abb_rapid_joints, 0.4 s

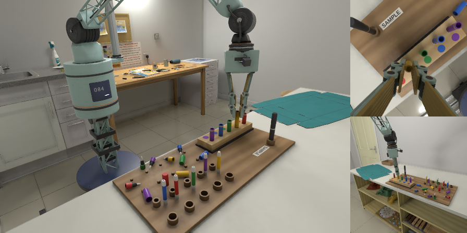R joints -17 58 78 -7 42 70, 946 250 114, 6 -6 -100, -75 -67 0, 16. Torso joints 227. Base. Camera 1399 -447 440, -72 58 -39, 64 76 -5
MoveAbsJ [-16.8,58.4,77.6,-6.6,42.1,69.9], vmax, fine, tool0;
g_MoveTo 16.0;
Set_torso [227.5];
Set_base [0.0,0.0,0.0];

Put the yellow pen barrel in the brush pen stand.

MoveAbsJ [-16.9,59.4,77.6,-6.8,41.0,70.1], vmax, fine, tool0;
g_MoveTo 13.3;
Set_base [0.0,-0.1,0.0];
